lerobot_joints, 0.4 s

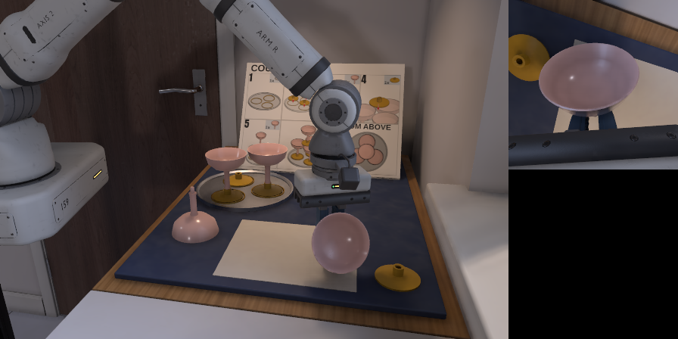R joints 12 49 86 0 45 -115, 661 -132 60, 0 0 -100, -97 -22 0, 11. Torso joints 553. Camera 582 -761 422, -6 93 -35, 100 6 -2
{"j1.pos": 12.4, "j2.pos": 49.0, "j3.pos": 85.7, "j4.pos": -0.2, "j5.pos": 45.4, "j6.pos": -115.1, "grip.pos": 10, "t1.pos": 553.3}

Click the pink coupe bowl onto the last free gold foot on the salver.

{"j1.pos": 8.5, "j2.pos": 38.3, "j3.pos": 91.4, "j4.pos": -2.3, "j5.pos": 49.7, "j6.pos": -111.8, "grip.pos": 6, "t1.pos": 553.2}
